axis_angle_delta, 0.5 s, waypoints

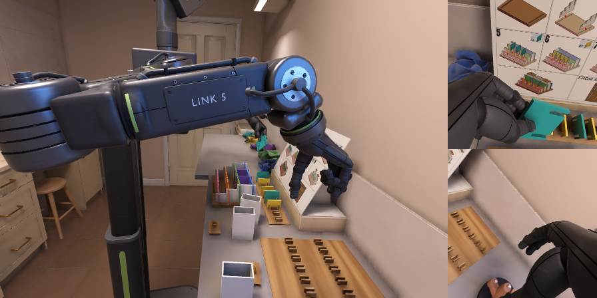R 308 -471 320, 0 0 -100, 100 0 0, 65, tips 13 1 105, 20 78 106, 5 78 105, -8 34 56, -18 33 50. L 471 148 239, -19 -64 -75, -90 -20 40, 0, tips 13 -33 104, 21 -44 106, 6 -45 105, -9 -36 47, -18 -35 43. Base. Camera 67 -764 497, 23 93 -30, 97 -23 4

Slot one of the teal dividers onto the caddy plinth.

right position: -1.5 0.4 0.5; rotation: -0.28 -0.96 -0.01 0.7; gripper: 6.5; thumb: 0.0 0.0 0.0; index: 0.0 0.0 0.0; middle: 0.0 0.0 0.0; ring: 0.0 0.1 -0.1; little: 0.1 0.0 0.0
left position: -1.4 0.4 0.5; rotation: -0.29 -0.96 -0.01 0.7; thumb: 0.5 -3.0 -1.7; index: -0.5 1.8 -0.9; middle: -0.2 1.5 -0.9; ring: 0.0 0.0 0.0; little: 0.0 0.0 0.0
base: -7.6 2.1 -0.3
